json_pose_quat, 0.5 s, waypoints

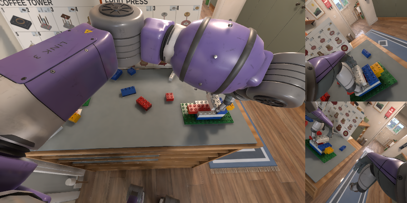R 448 -384 161, 0 0 -100, 88 48 0, 40, tips 15 19 124, 23 74 125, 6 75 125, -10 40 66. L 447 -126 101, 0 0 -100, -96 -29 0, 58, tips 15 -10 124, 24 -84 125, 7 -84 125, -10 -42 56. Base. Head 15 55. Camera 159 19 434, 55 15 -82, 26 -96 0
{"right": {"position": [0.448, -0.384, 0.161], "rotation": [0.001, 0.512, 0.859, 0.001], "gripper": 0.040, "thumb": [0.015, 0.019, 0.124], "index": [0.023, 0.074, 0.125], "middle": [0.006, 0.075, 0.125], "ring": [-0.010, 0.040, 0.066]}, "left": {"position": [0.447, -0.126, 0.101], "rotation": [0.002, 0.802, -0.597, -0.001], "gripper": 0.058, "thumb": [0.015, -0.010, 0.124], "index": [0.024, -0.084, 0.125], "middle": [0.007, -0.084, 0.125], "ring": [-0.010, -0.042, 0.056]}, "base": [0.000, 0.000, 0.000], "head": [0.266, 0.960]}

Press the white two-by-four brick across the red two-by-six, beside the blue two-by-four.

{"right": {"position": [0.448, -0.385, 0.160], "thumb": [0.015, 0.020, 0.124]}, "left": {"position": [0.447, -0.126, 0.081], "rotation": [0.002, 0.805, -0.593, -0.001], "gripper": 0.043, "thumb": [0.017, -0.030, 0.122], "index": [0.023, -0.074, 0.124], "middle": [0.007, -0.074, 0.123], "ring": [-0.010, -0.043, 0.056]}}
